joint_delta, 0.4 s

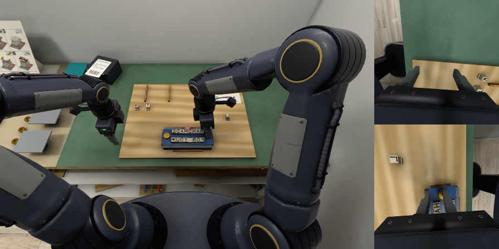R joints -23 43 -1 101 -27 58 -47, 411 -81 875, -13 -15 -98, -99 0 14, 30. L joints 28 22 28 116 -40 51 -64, 391 260 900, 0 0 -100, 100 0 0, 82. Torso joints 497. Base. Head 0 58. Camera 41 1 1497, 54 0 -84, 0 -100 0

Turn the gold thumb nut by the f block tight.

R516490491515488480491499 L500500500500500501500500 B500500500
